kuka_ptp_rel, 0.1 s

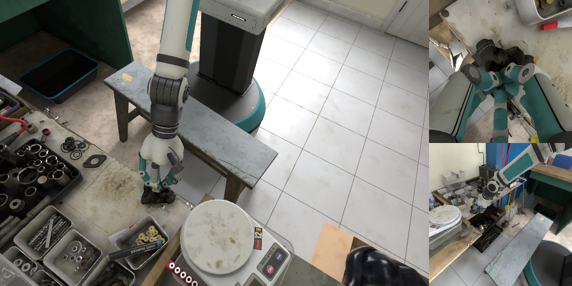R joints -19 50 86 0 14 108, 749 239 657, 46 16 -87, 5 -99 -15, 3, tips 0 -7 142, 10 -5 144, 7 8 144, -6 9 144, -9 -5 144. Torso joints 481. Camera 924 451 1259, -51 -22 -83, -52 85 9

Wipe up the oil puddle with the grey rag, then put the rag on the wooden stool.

PTP_REL {A1 0.54, A2 0.14, A3 -0.24, A4 -0.12, A5 0.12, A6 0.17}
GRIP(22.2)
